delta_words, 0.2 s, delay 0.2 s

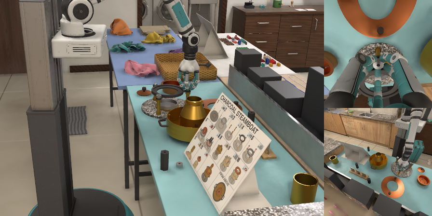R 150 725 1984, 0 100 0, -77 0 -64, 23, tips 0 -18 147, 19 -6 147, 12 17 147, -12 16 147, -18 -6 148. Base. Camera 847, 1 39 92, 100 -2 0

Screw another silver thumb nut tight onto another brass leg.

R left 1 up 2 near 1 ccw 28 open 4t500497500i503499500m502503500r498503499l498499499 B500500500
